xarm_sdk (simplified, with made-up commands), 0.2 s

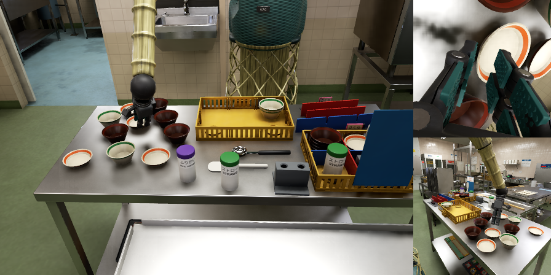R 761 -421 60, -42 -34 -85, -66 -53 53, 23. Base. Camera 1756 103 697, -80 -21 -56, -22 97 -4
arm.set_servo_cartesian([760.8, -421.3, 60.1, 147.7, 0.1, -50.9])
arm.set_gripper_position(178)
base.move(0.0, 0.0, 0.0)

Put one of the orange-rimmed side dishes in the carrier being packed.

arm.set_servo_cartesian([752.7, -429.3, 40.5, 147.8, 0.1, -50.9])
base.move(0.2, 0.0, 0.0)
